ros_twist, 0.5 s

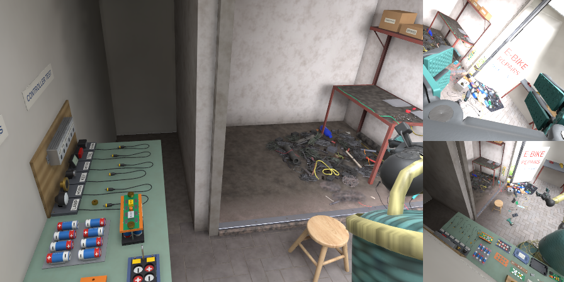R 571 -395 533, 65 -75 -7, -66 -61 43, 112. Base. Camera -37 216 896, 86 -9 -50, -8 -100 4

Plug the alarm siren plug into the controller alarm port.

twist: {linear: {x: 0.001, y: 0.001, z: -0.001}, angular: {x: 0.00, y: 0.00, z: 0.00}}
gripper: {position: 0.112}
cmd_vel: {linear: {x: 0.112, y: 0.000}, angular: {z: -0.012}}
